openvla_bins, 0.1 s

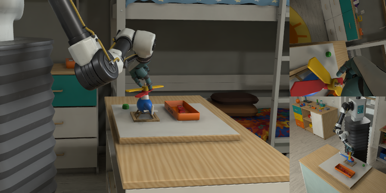R 0 -43 1535, 38 79 48, -60 -18 78, 29, tips 15 16 124, 15 77 125, 6 43 74, -10 41 64, -22 39 59. Base. Camera 419, 2 -98 -20

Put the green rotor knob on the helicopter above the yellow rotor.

128 120 126 128 128 128 75 128 128 128 128 128 128 128 128 128 128 128 128 128 128 128 128 128 128
